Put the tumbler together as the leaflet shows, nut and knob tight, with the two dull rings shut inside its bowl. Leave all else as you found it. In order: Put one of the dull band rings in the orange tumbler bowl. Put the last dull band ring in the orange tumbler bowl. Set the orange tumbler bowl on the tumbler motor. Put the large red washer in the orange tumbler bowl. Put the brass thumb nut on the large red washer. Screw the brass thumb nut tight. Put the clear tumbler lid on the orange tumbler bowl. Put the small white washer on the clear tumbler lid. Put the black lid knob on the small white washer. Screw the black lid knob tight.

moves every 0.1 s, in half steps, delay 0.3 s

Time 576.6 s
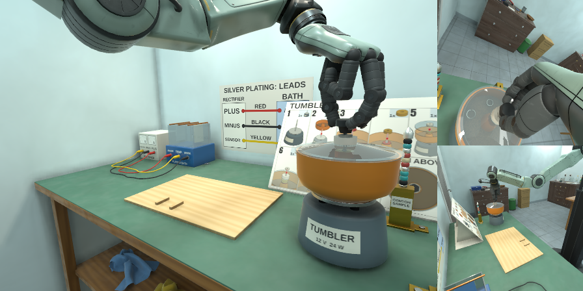C510 R554508351500600500541500409022t519535649i531577650m507576650r487551567e469467328

hold
R500498502500498500500t502509498i499495499m500496499r500501500
R500498502500494500500t501503500i500498500m500499500r500501500
R498498500500486500500t500499500i500501500m500501500r500499500
R500500500500474500500r500499500
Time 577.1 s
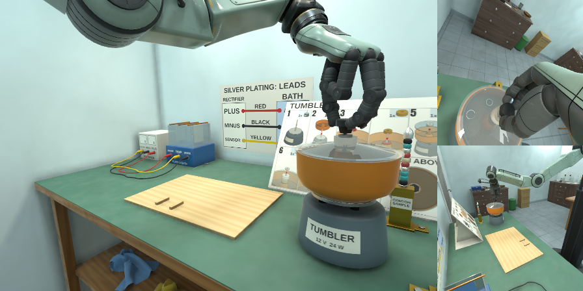C510 R554508351500600500541500409022t519535649i531577650m507576650r487551567e469466328

R500500500500456500500t499499499i500501499
R498500500500440500500t499499500m500501500
R498502500500432500500t500496500i500503500m500503500
R500502500500428500500t500495500i500505500m500506499r500499504
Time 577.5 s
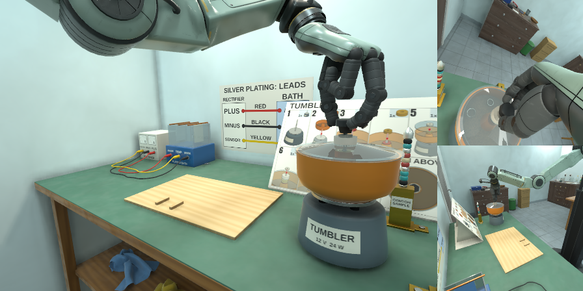C510 R554507351500600500555500416026t519534649i531578650m507578650r487550567e465473325

R500502498500426498500m501506499r500499506
R500500498502426499500t500498500i500502500m501503500r500498509
R500500498502426500500r500499507
R500500498502428500500t501500500m500499500r500499506
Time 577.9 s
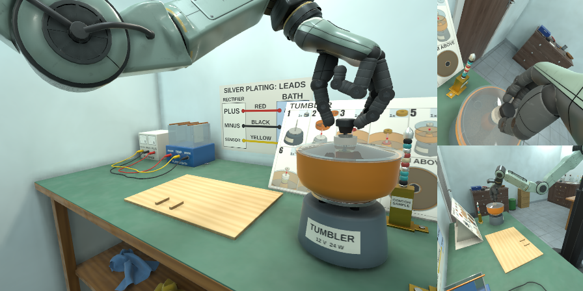C510 R554507351499600499590500456034t519530649i531582650m507582650r487550569e458485316

R500502498502428500500m500499500r500500503
R500502498502428500500r500500502
R500500498502430500500
R500500498502430500500
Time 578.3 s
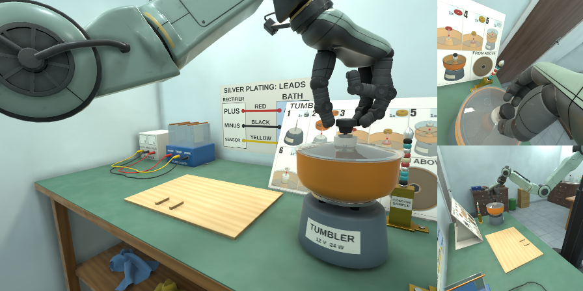C510 R554507350500600500599500512036t519528649i531583650m508584650r487548578e457490307

R500500498501430502500
R500502498501428502500
R502502499501428502500
R502500499501428502500
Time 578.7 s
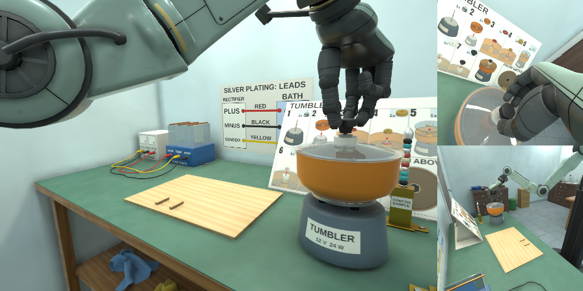C510 R554507350501600499578500562036t520529649i531583650m508583650r487548580e463488300

R500498500500428502500
R500500500500428502500
R500500500501434502500
R500498498501440502500
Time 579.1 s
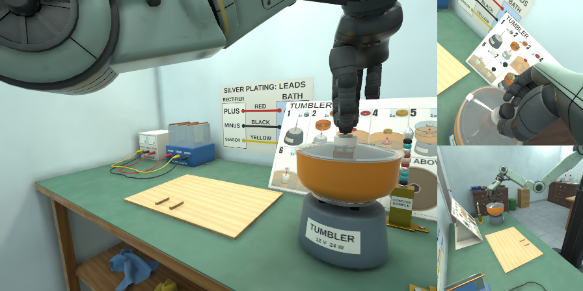C510 R554508350501600499533500594036t520529649i531583650m508583650r487548580e473479298

R500498498500446502500
R500498500500454500500
R500498500500460500500
R500498500500470500500
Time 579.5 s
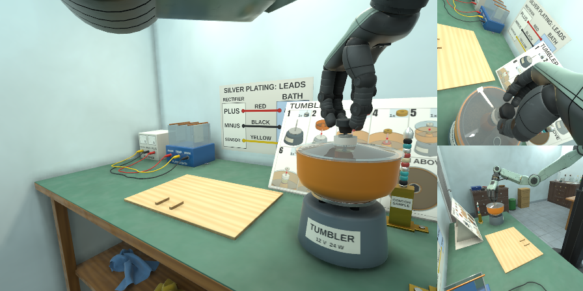C510 R555508350500600500483500599036t520529649i531583650m508583650r487548580e484464300

R500498500500486500500
hold
hold
Rt500501500i500499500m500499500
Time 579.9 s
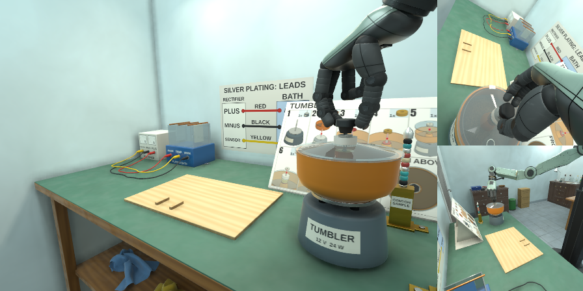C510 R555508350500600500458500591036t520529649i531583650m508583650r487548580e489452302

Rt500505500i500495500m500495500
hold
Rt500504500i500495500m500495500
Rt500504500i500495500m500495500
Rt500499500i500495500m500495500
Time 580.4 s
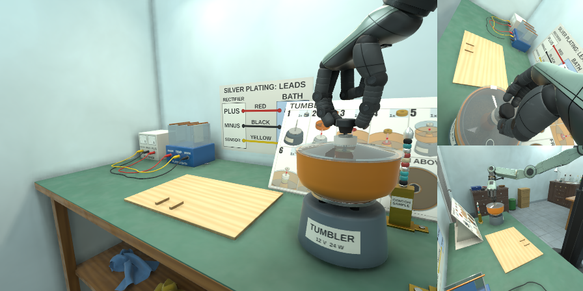C510 R555507350500600500458500591030t520531649i531580650m508581650r487548580e489452302

Rt500501500i499499500m500499500
Rt500506499i499498499m500498499r500500498
Rt501512497i499496498m500497498r500500496
Rt501514496i499495498m499495497
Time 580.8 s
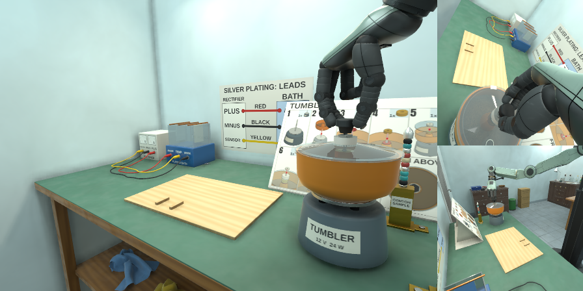C510 R554507350500600500458500591025t520532649i531576650m508576650r487548580e489452302

Ri499493498m499493497r500500496
R500500502500514500500t501512497r500500497
R500500502500532500500r500500497
R498498500500540500500r500501497
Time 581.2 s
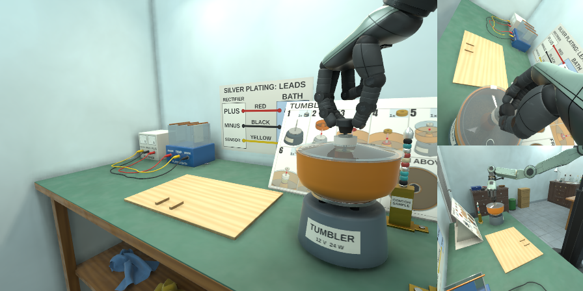C510 R555508350500600500458500591023t520535648i531577650m508577649r487548575e489452302

R498500500500546500500
R500500500500554500500m500495498r500501497
R500500500500560500500
R500500500500566500500r500501497
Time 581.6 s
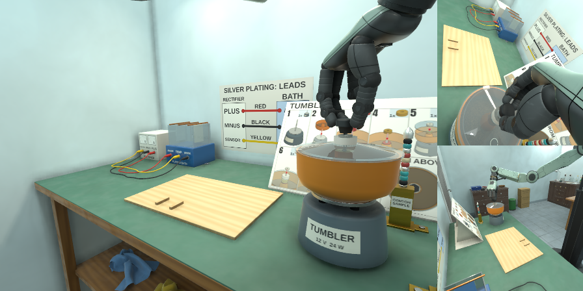C510 R554508350500600500486500599022t519535648i531576650m508576649r487549572e482466299

R498500500500572500500
R498500501500576498500
R498500501500576498500r500502499
R498500501500574500500
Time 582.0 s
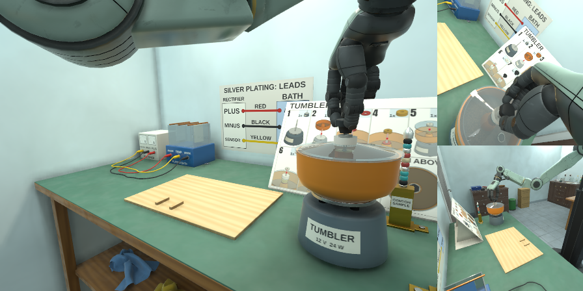C510 R554508350499600500536501593022t519535648i531576650m508576649r487550568e471481298

R500500502498574500500
R500500502498574500500
R498500501498574500500
R500500502498574500500
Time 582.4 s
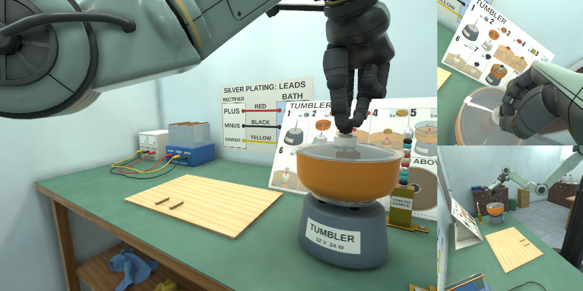C510 R554508350500600500582500558022t519535648i531576650m508576649r487552567e461489301

R500500502498574500500
R500498502498576500500
R500500502498576501500
R500500502498578501500
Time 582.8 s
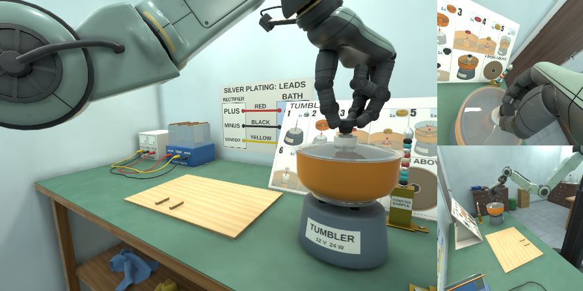C510 R554508350500600501600500504022t519535648i531576650m508576649r487552567e457490308

R500498502498578501500
R500498502498576501500
R500498502498574501500
R500498502498568501500
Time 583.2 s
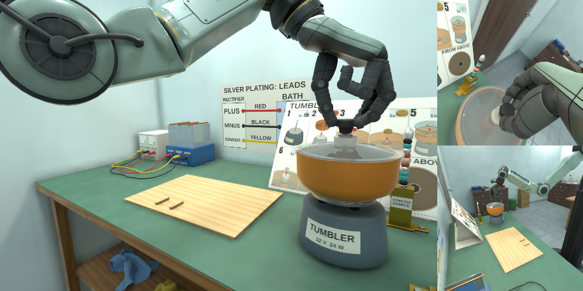C510 R554508350500600501585500447022t519535648i531576650m508576649r487552567e460483318

R500498502500560502500
R500498502500540502500t504512497
hold
hold
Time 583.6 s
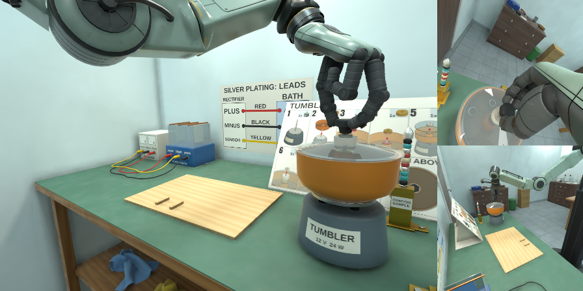C510 R554508350501600501546500411022t518535648i531576650m508576649r487552567e468469326

Rt503511498m500495499
R500498502500494500500t501504499i500497499m500498499
R500498502500484500500t499500500i500501500m500501500
R498498501500474500500t499499500
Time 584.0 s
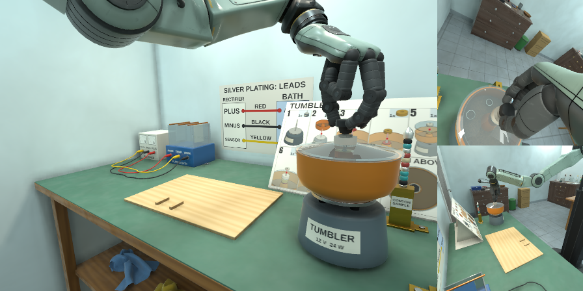C510 R554508350500600500541500409022t519535648i531576650m508576649r487552567e469466328

R500500500500456500500t499499500m500501500
R500502500500440500500t500499500i500501500m500501500
R498502500500430500500t500497500i500502500m500502500
R499500498500428500500t500496500i500504500m500504500
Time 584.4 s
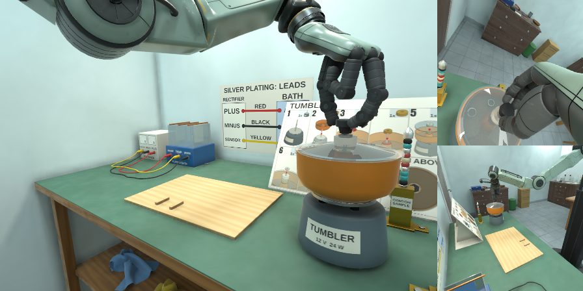C510 R554507351500600500559500419025t519534649i531578650m508578650r487552567e465473325

R500500498500426500500m500504499
R500502498500426500500r500499502
R500502498502428500500i500501500m500501500r500497507
R499502498502428500500i500501500r500497508
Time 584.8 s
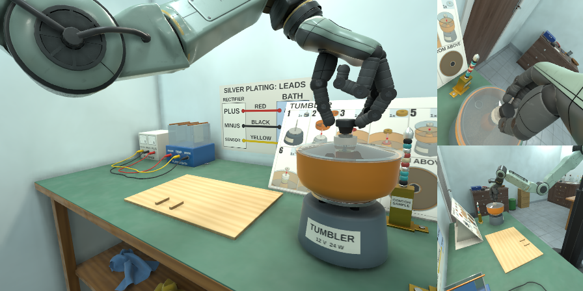C510 R554507351500600500593500463033t519530649i531581650m508582650r487552567e459485316

R500500498502428500500m501500501r500498508
R500500498502428500500r500499506
R500500498502430500500
R500502498502430500500
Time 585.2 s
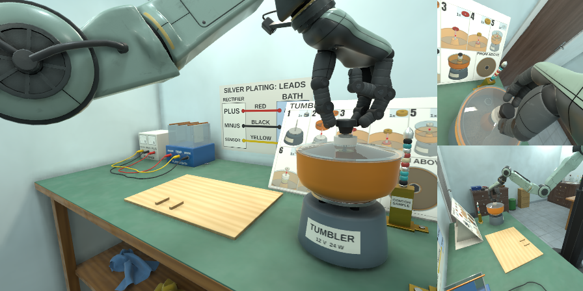C510 R554507350500600499598500519034t519530649i531583650m508583650r487549576e457490307

R500502498501430502500r500500501
R502500499501430502500
R502500500501428502500
R500500500501428502500t501500500
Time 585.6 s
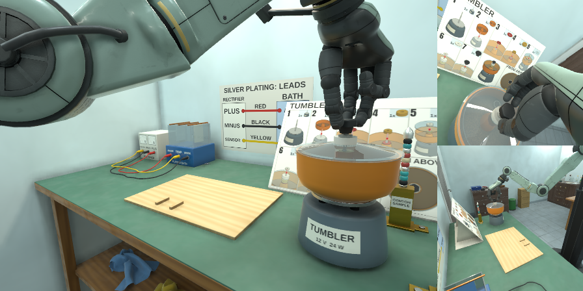C510 R554507350501600499574500567035t519529649i531583650m508583650r487548579e462488300

R500500498501428502500
R500500498501428502500
R500500500501434502500
R500498500500440502500
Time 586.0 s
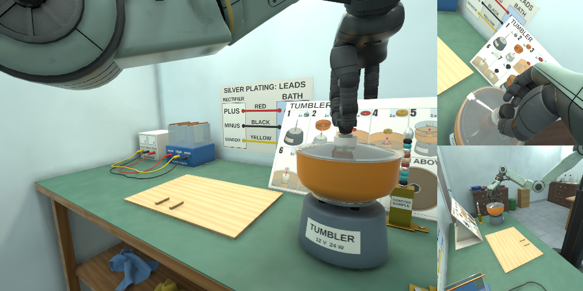C510 R554508350501600499527500596035t519529649i531583650m508583650r487548580e473479298

R500498498500446502500
R500498500500454502500
R500500500500460500500
R500498500500470500500
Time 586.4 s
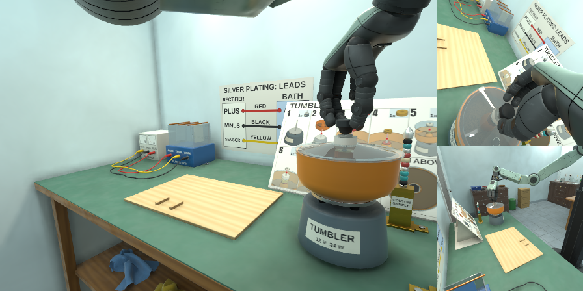C510 R554508350500600500479500598035t519529649i531583650m508583650r487548580e484464300

R500498500500486500500
R500498500500496500500
hold
hold
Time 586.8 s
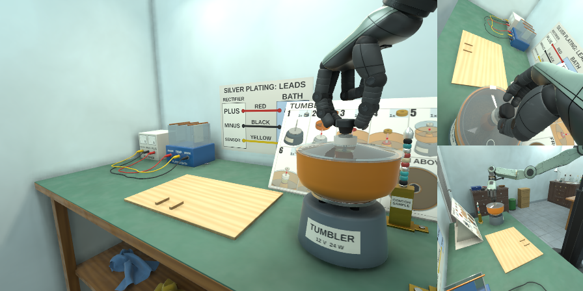C510 R555507350500600500458500591035t519529649i531583650m508583650r487548580e489452302

Rt500503500i500497500m500496500
Rt500505500i500495500m500495500
Ri500495500m500495500
Rt500504500i500495500m500494500
Rt500499500i500495500m500495500
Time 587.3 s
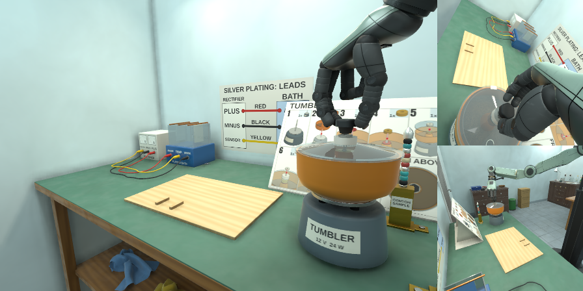C510 R555507350500600500458500591032t520531649i531582650m508581650r487548580e489452302

Ri500497500m500499500
Rt500505499i499498499m500498499r500500499
Rt501511498i499497499m499497498r500500497
Rt501513497m499495498r500500496
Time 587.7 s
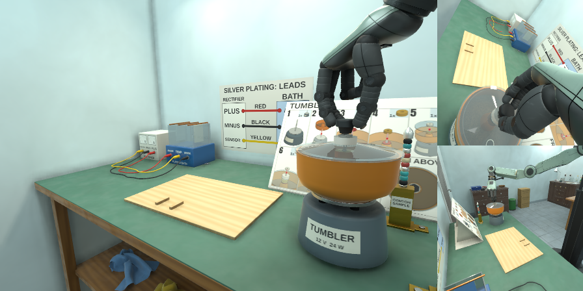C510 R554507350500600500458500591025t519532649i531576650m509576651r487548580e489452302

Rt501509498m500496498
R500500500500508500500t501509498i499495498m500495498r500500496
R500500502500524500500
R498500500500536500500r500500497
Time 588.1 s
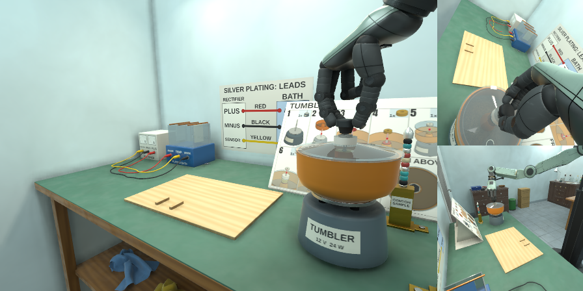C510 R555507350500600500458500591023t519535648i531577650m508576650r487548576e489452302

R498500500500542500500t501511498i499495499r500501497
R500500500500550500500t501512497i499494499m500494498r500501497
R500500500500556500500t502513497r500501497
R498500500500562500500i499493498r500501497
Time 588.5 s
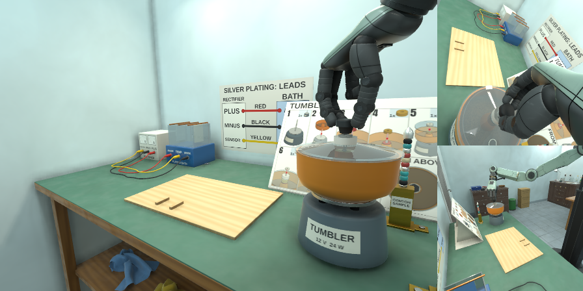C510 R554507350500600500477500597023t519534649i531576650m508576650r487548573e484464300

R498500500500570500500
R498500501500574500500r500501498
R498500501500576498500
R498500501499576498500
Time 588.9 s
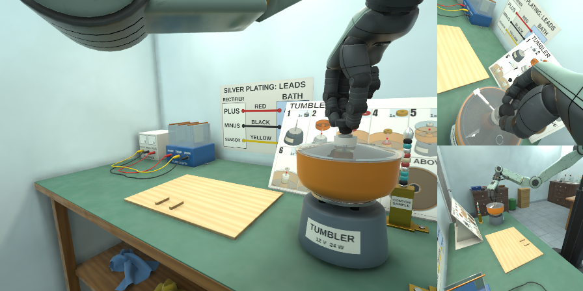C510 R554507350499600500523500597022t519535649i531576650m508576650r487550569e473479298

R500500502498574500500
R500500502500574500500
R498500501498574500500
R500500502498574500500
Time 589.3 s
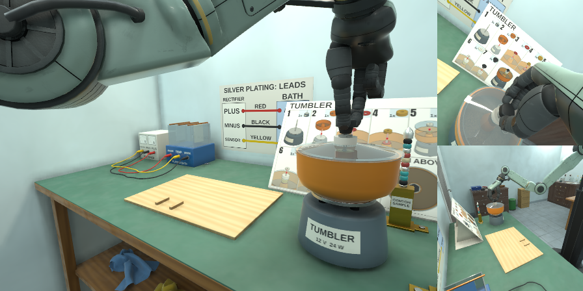C510 R554507350500600500573500569022t519535649i531576650m508576650r487551567e462489301

R500500502498574500500
R500500502498574500500
R500500502498576501500
R500500502498576501500
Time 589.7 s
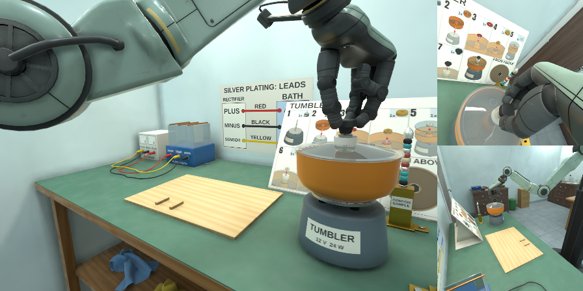C510 R554507350500600501598500518022t519535649i531576650m508576650r487551567e457490307

R500500502498578501500
R500500502498578501500
R500500502498576501500
R500500502498570501500
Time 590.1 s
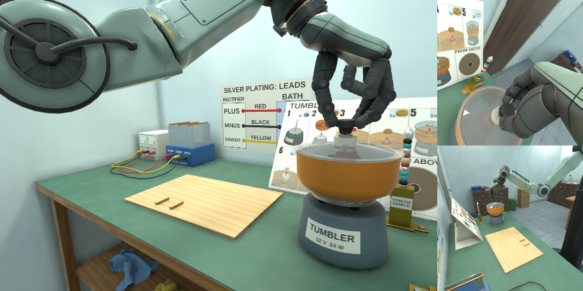C510 R554508350500600502592501460022t519535649i531576650m508576650r487551567e459484317

R500500502498564501500
R500500502498552501500
R500500502498526501500
Rt504513497r500501500
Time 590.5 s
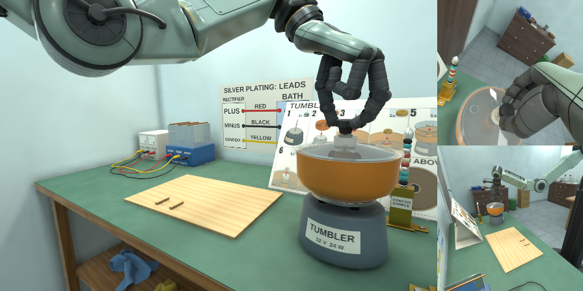C510 R554508350501600501556501417022t519535649i531576650m508576650r487551567e467471326

hold
hold
Rt502508498i499496499m500496499
R500500500500496500500t500501500i500499500m500499500
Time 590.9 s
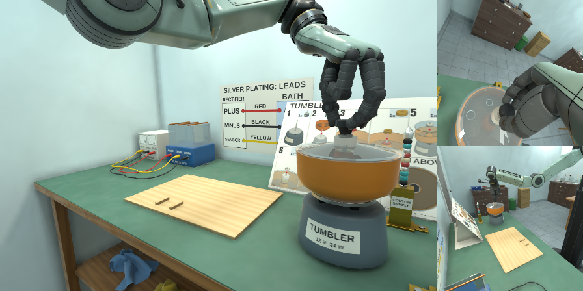C510 R554508350500600500541500409022t519535649i531576650m508576650r487551567e469467328

R500500500500486500500t499499500i500501500m500501500r500499500
R500500500500474500500
R500500502500456500500t499499500i500501500m500501500
R500500500500440500500t500499500m500501500
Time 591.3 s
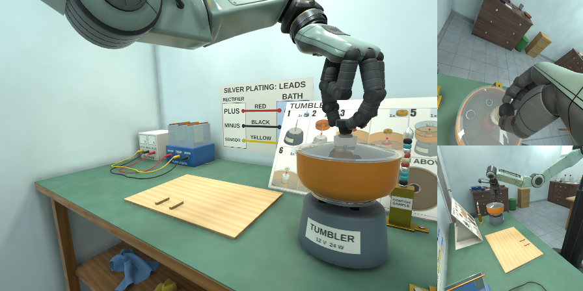C510 R554507350500600500543500410024t520534649i531577650m508577650r487552567e468468327

R500500500500430500500t500496500i500504500m500504500
R498502500500426500500t500495500i500505500m500506500r500499505
R499502498500426500500t500497500m500506499r500498507
R500500498502428500500m500502500r500498509
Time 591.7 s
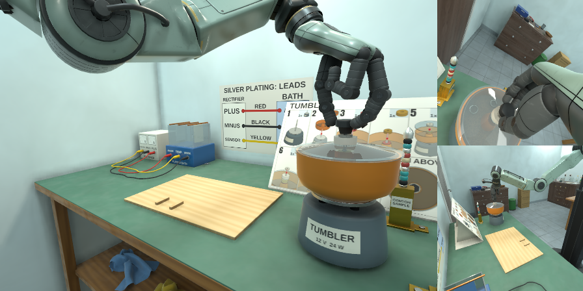C510 R554507351500600500574500433027t519533649i531578650m508579650r487551567e461480320

R500500498502428500500r500499507
R500502498502428500500m500499500r500500505
R500500498502428500500
R500500498502428500500
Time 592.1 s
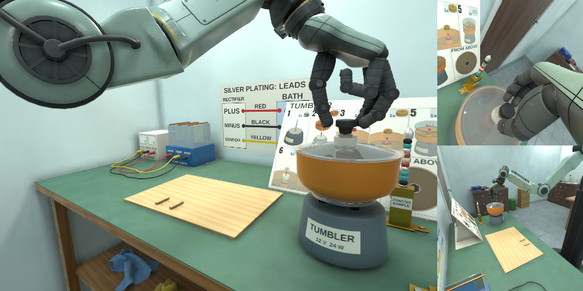C510 R554507351499600500599500483036t519529649i531583650m508584650r487548576e457489311

R500502498502430500500r500500501
R502500499502430500500
R502500499502430500500
R500500498501428502500
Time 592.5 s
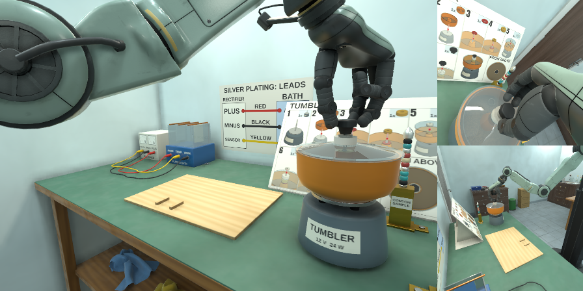C510 R554508350500600499592500539035t519529649i531583650m508583650r487549579e459490303

R500502498501428502500
R502500499501428502500
R500500500501428502500
R500498500501428502500
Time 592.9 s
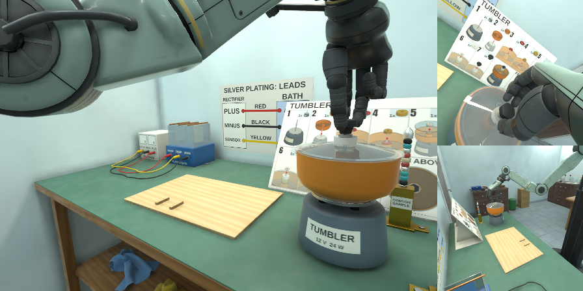C510 R554507350501600499558500581035t519529649i531583650m508583650r487548580e467485299

R500498500500434502500
R500498498500440502500
R500500498500446502500
R500498500500454502500
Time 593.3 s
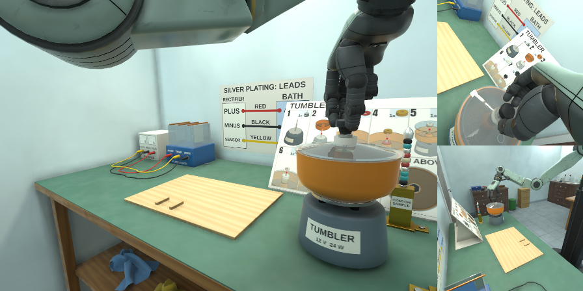C510 R554508350501600500507500600035t519529649i531583650m508583650r487548580e479472299

R500498500500460500500
R500498500500470500500
R500498500500486500500
hold
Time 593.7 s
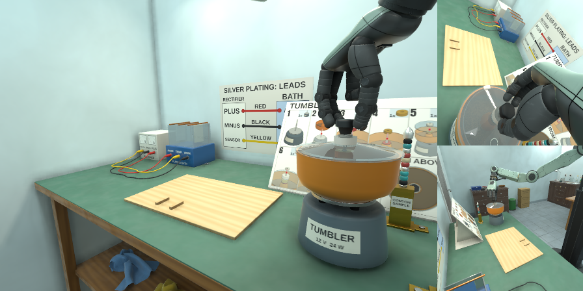C510 R555508350500600500467500595035t519529649i531583650m508583650r487548580e488456301

hold
Rt501503500i500497500m500498500
Rt501506500i500494500m500495500
Ri500494500
Rt500505500i500494500m500495500
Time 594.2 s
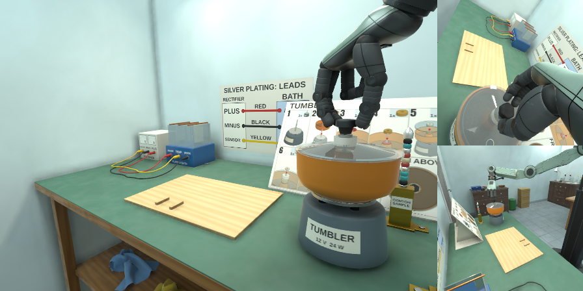C510 R555507350500600500458500591035t519529649i531583650m508583650r487548580e489453302

Rt500500499i500494500m500495500
Rt500499500i499499500m500495500
Rt500504499i499497499m500499499
Rt501510498i499495498m500499498r500500498
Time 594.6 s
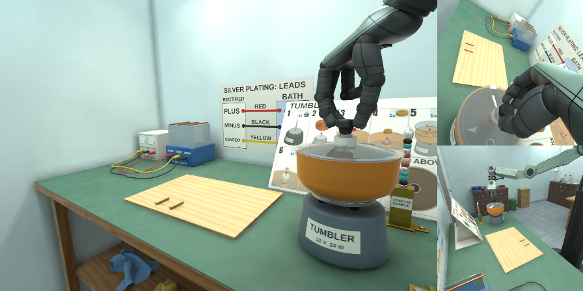C510 R555507350500600500458500591025t520534649i531577651m508578650r487548580e489453302

Rt501515497i499493498m500497498r500500496
Rt501513497
R500500500500502500500m500495499r500500496
R500500502500516500500i499492498r500500497
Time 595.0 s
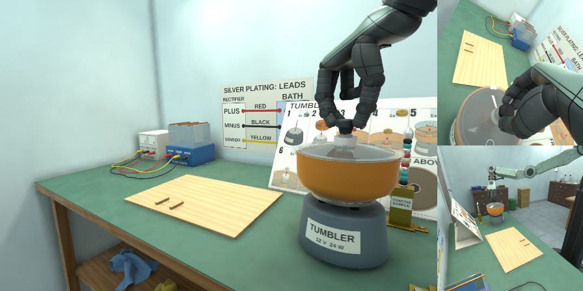C510 R555508350500600500458500591023t519534649i531576650m508577649r487549579e489453302

R498500500500532500500t501512497r500500497
R498500500500540500500t502513497m499495498r500501497
R500500500500548500500r500501497
R500500500500556500500r500501497
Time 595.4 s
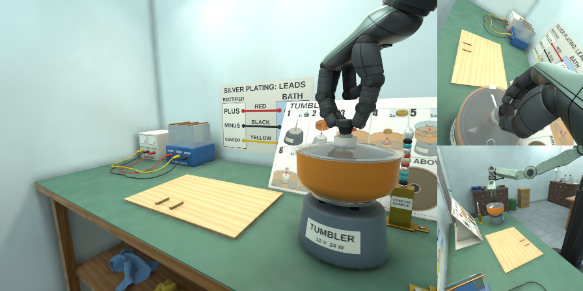C510 R555507350500600500466500594022t519535649i531576650m509577650r487549574e486460301

R498500500500562500500r500501497
R498500500500570500500
R498500500500574500500
R498500501500574498500r500501498
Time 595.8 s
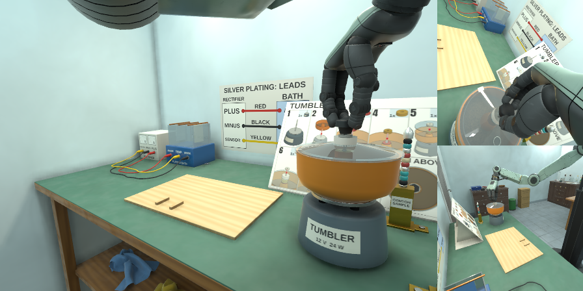C510 R554507350500600499505501600022t519535649i531576650m508576649r487550570e477475298

R500500502500574498500
R500500502500574500500
R500500502498574500500
R500500502498574500500
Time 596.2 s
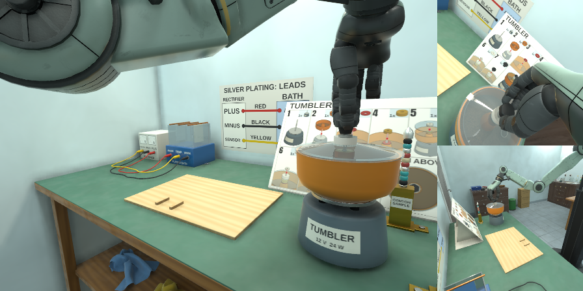C510 R554508350500600500558500581022t519535649i531576651m508576649r487551568e465487299

R500500502498574500500
R500500502498574500500
R500500502498576500500
R500500502498576500500
